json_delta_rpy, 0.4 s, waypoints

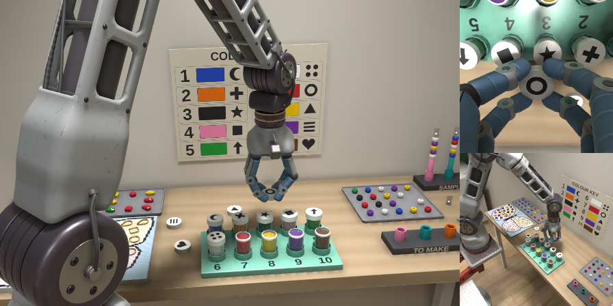R 633 -323 108, 1 -1 -100, 4 100 -1, 10, tips 19 -12 146, 18 14 145, -18 13 146, -18 -12 146. Camera -155 -170 537, 92 -8 -39, -10 -99 -3

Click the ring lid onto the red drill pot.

{"arm": {"position": {"x": -66.4, "y": 53.5, "z": -8.5}, "rotation": {"roll": 0.2, "pitch": 0.2, "yaw": 0.0}, "grip": 0.00, "thumb": {"thumb_x": -0.7, "thumb_y": 9.4, "thumb_z": -4.0}, "index": {"index_x": 0.0, "index_y": -14.8, "index_z": -5.8}, "middle": {"middle_x": 0.0, "middle_y": -13.2, "middle_z": -5.9}, "ring": {"ring_x": 0.0, "ring_y": 14.6, "ring_z": -6.0}}}
